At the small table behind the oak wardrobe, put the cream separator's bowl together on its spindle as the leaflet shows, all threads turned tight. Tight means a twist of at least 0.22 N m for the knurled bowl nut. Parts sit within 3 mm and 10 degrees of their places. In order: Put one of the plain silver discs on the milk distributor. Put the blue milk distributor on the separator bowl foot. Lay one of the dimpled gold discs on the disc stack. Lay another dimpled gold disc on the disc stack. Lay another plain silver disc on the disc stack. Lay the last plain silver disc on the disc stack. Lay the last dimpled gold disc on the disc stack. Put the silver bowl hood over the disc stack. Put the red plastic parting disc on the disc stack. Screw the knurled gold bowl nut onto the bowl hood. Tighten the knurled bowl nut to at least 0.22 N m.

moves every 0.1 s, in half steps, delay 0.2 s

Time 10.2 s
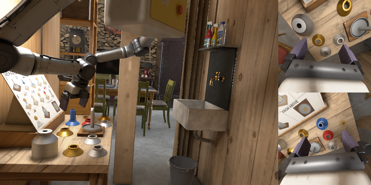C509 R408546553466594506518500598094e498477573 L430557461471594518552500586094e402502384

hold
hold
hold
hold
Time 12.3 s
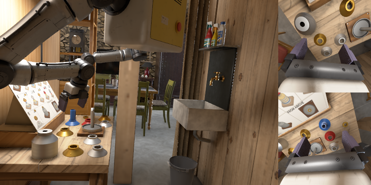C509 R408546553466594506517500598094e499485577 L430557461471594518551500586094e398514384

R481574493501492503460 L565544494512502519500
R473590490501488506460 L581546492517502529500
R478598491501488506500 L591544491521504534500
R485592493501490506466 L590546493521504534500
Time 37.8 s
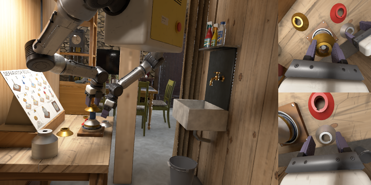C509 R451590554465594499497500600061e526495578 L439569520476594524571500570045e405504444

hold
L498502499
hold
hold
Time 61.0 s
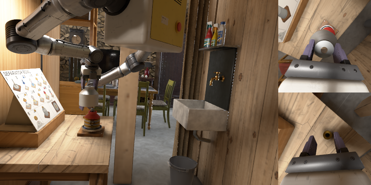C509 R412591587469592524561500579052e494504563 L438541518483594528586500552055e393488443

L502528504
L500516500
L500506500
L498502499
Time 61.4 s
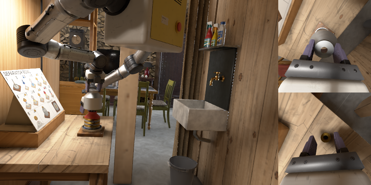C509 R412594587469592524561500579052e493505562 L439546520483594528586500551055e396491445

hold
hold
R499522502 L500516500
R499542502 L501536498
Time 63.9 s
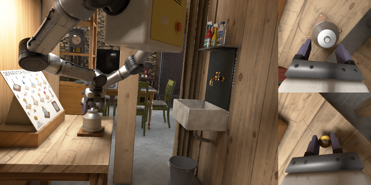C509 R415589580467592521553499585035e498504565 L442568508483594529586500551073e398503437

R530442415498456499500 L431528421
R531446413497456501500 L423538428
R536450409498456499500 L420542436502500501500
R535452406500456500500 L421542441
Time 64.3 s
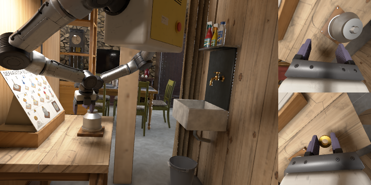C509 R421578564462592511528500596035e509497574 L429573493483594529585500552073e390501419

R533456405500456500500 L437536453
R535458406498456499500 L457524471
R538460406498456499500 L480512487
R537464403498458499500 L493504496
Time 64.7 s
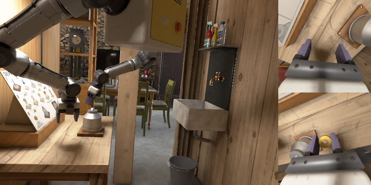C509 R430567541461592497492500600035e514493578 L414581483482594530585499552073e386499407

R536472405500466500500
R536482409500476500500
R526500432
R514516459498496499500
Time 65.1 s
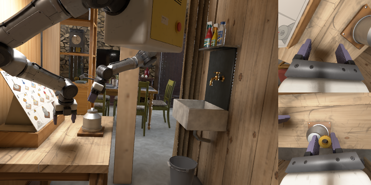C509 R437561521462592489470499595035e513492578 L414581483482594530585500552073e386499406

R506520480
R503516495
R502510501
hold
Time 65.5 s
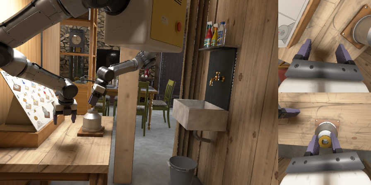C509 R439565517463592488469500595035e512496576 L414581483482594530585500552073e386499406

hold
R500508500
R500516500
R500518500
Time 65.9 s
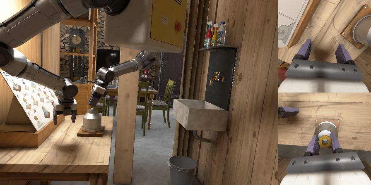C509 R439566518463592488469500595035e513496575 L414581483482594530585500552073e386499406

R500514500
R500510500
R500504500
hold
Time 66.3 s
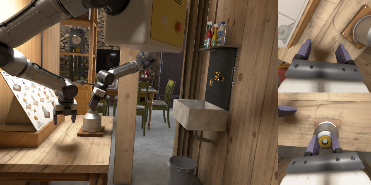C509 R439569517463592488469500595035e512498575 L414581483482594530585500552073e386499406

hold
R499502502500528500500
R500502504500560500500
R499502506500586500500
R500502507500604500500
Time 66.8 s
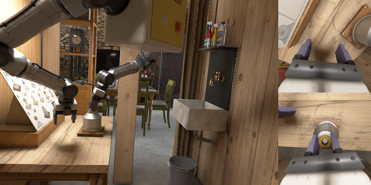C509 R439569518462592493483500599035e514501573 L414581483482594530585500552073e386499406

R502502508500612500500
R502502508500614500500
R505502508500614500500
R506502506501614503500
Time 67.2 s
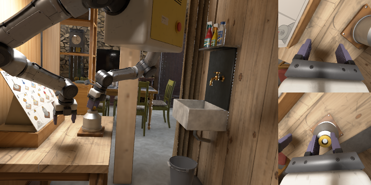C509 R439569519471592525565500576035e513514562 L414581483482594529585500552073e386499406

R507502504502614501500
R507502504500612500500
R508502503500600500500
R506502501502590501500
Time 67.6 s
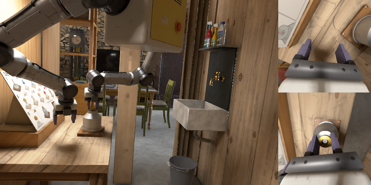C509 R440569520499592539600500503035e509525548 L414581483482594529585500552073e386499406

R507502500500586500500e477506481
R507502500500590500500e460474522
R507502497502596501500e462466530
R507502497502604501500e478480517
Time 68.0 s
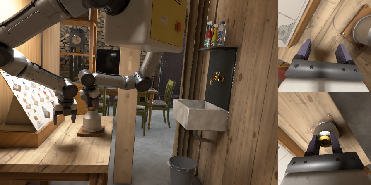C509 R442569519523592531580500440035e503527543 L414581483482594530585500552073e386499406

R506502494500608500500e490486515
R504502493500612500500e495476530
R504502493500614500500e499464547
R501502494500614500500e509462553
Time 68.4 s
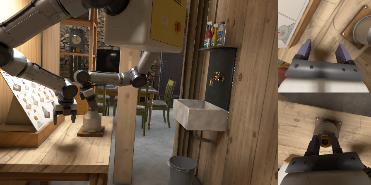C509 R442569518538592509523500403035e500522548 L414581483482594530585500552073e386499406

R500502493501612498500e529486532
R497502493501612498500
R497502493500614500500
R496502495500614500500
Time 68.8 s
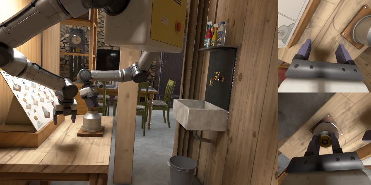C509 R442569517532592477443500418035e505519555 L414581483482594530585500552073e386499406

R493502496500614500500
R494502499500614500500
R494502499500614500500e571538462
R493502500500614500500
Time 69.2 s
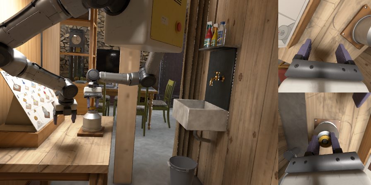C509 R441569516504592461401500489035e520526551 L414581483482594530585500552073e386499406

R493502503500608500511
R496502502500572500500
R499502502500526500500
R501502498503466499500
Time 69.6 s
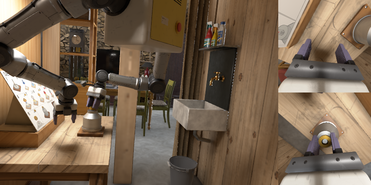C509 R439569517475592470423500563035e532533541 L414581483482594530585500552073e386499406

R504502498507418497500
R504500500508394495500
R507500500508390498500
R509502501507390500500
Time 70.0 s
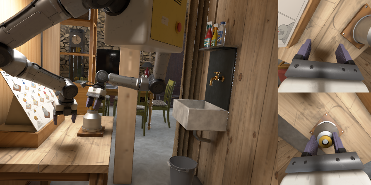C509 R440570516488594467406499534046e524529548 L414581483482594530585500552073e386499406

R508502503509390501500
R502500504508390503500
R502502504507390504500
R504502505506392506500e457466520
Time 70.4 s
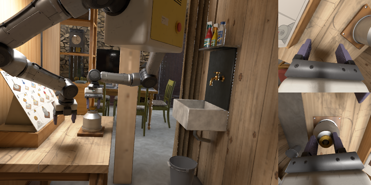C509 R442570517514596474412500453046e512522554 L414581483482594530585500552073e386499406

R501502506505390508500
R499502506502390508500
R498502503499390509500
R500500504499390509500
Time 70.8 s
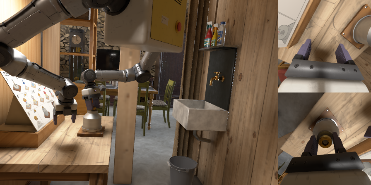C509 R442571518522597497485500401046e503515558 L414581483482594530585500552073e386499406

R497500505497390508500
R496502502496392507500e485466524
R497502501493390507500
R497502501492390505500
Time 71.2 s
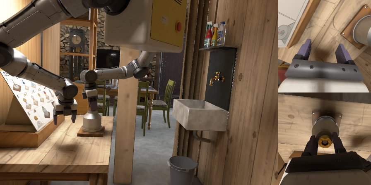C509 R441571519514599509554500416046e499509562 L414581483482594530585500552073e386499406

R496502500492390505500
R497502498492392502500
R498500499491390499500
R499500497490390496500
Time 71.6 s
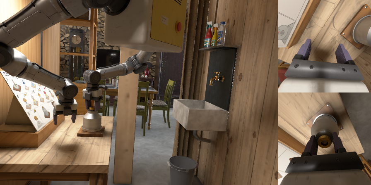C509 R441572519501599510599500483046e498502567 L414581483482594530585500552073e386499406

R499502497490390496500e480460516
R499502497492390495500
R500500500494396494460
R500500500496428495460
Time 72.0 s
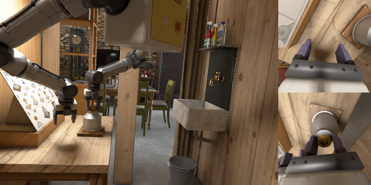C509 R441572518498600503579500561046e494493570 L414581483482594530585500552073e386499406

R500500500498468499460
R501500498500490500500
hold
R500500500500500500461
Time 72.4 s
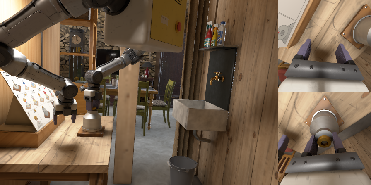C509 R441572518500600500546500589044e492490571 L414581483482594530585500552073e386499406

hold
hold
hold
R500500500500550500500
R500500500500598500500
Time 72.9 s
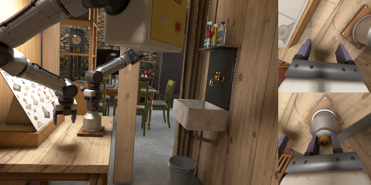C509 R441572518500600500545500589036e492491571 L414581483482594530585500552073e386499406

R500500500500616500500
R500500500500618500500
R499500502500618500500
R500500500500618500500e524530492
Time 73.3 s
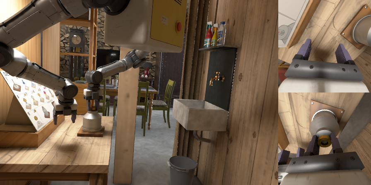C509 R441572518500600500595500530036e498498569 L414581483482594530585500552073e386499406

R502500501500616500500
R502500501500616500500
R502500501500618500500
R502500501500616500500
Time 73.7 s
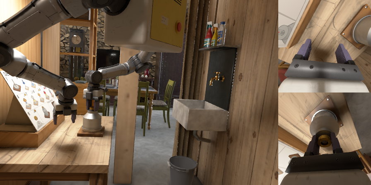C509 R440572518500600500584500446036e503505567 L414581483482594530585500552073e386499406

R502500501500616500500
R502500501500618500500
R502500501500616500500e521532478
R502500501500616500500
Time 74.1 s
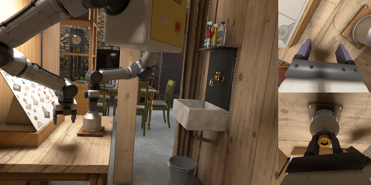C509 R440572518500600500512500401036e509514562 L414581483482594530585500552073e386499406

R502500501500618500500
R502500501500618500500
R502500501500618500500
R502498501500616500500e520534461
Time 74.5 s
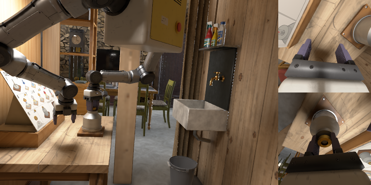C509 R440572518500600500431500428036e513521555 L414581483482594529585500552073e386499406

R500498500500616500500
R500498500500616500500
R500498500500618500500
R500498500500618500500e515534443
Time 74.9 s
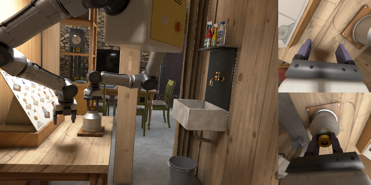C509 R440572518500600500400500507036e518529545 L414581483482594530585500552073e386499406

R500498500500616500500
R500498500500608500510
R500498500500570500500
R500498500500520500500
